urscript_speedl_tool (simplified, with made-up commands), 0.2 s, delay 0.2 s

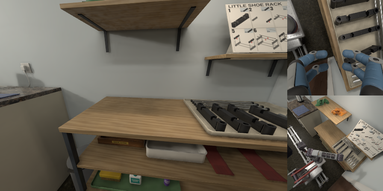R 521 110 236, -13 97 21, 35 -15 92, 34, tips 18 -25 130, 18 25 130, -18 25 130, -18 -25 130. Base. Head 7 18. Camera 271, 0 31 95, 100 0 0

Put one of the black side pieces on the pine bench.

speedl(in_tool([0.045, 0.058, 0.054, -0.12, -0.01, 0.72]), a=5)
rq_move(187)
set_thumb([0.000, 0.000, 0.000])
set_index([0.000, 0.000, 0.000])
set_middle([0.000, 0.000, 0.000])
set_ring([0.000, 0.000, 0.000])
set_base([0.000, 0.000, 0.00])
set_head([0.00, 0.00])
